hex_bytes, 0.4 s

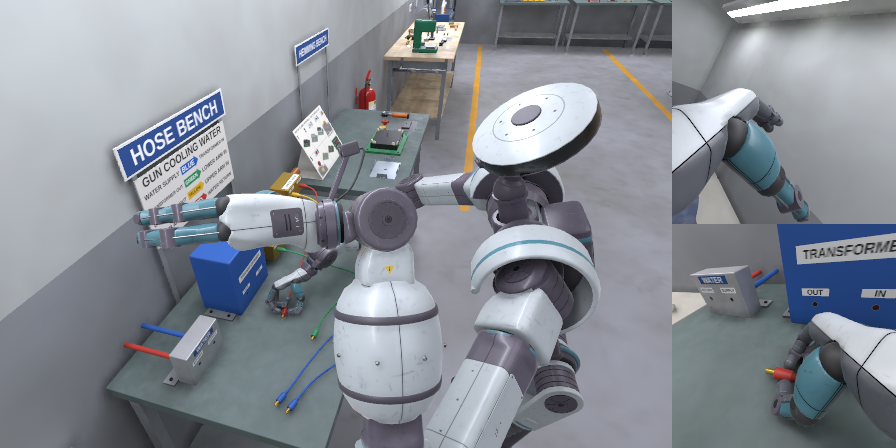R -217 1058 987, -9 77 -63, -99 0 14, 9, tips 25 37 133, 26 78 135, 8 55 93. L -202 303 461, -87 28 39, 48 41 77, 119, tips 21 14 152, 30 -130 154, 6 -130 154. Base. Camera 1058, -2 57 82, 100 4 0

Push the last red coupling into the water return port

800800800800800800F857FB80D8018007C3801800800800800800800800800800000800800800800800800800800800800800800
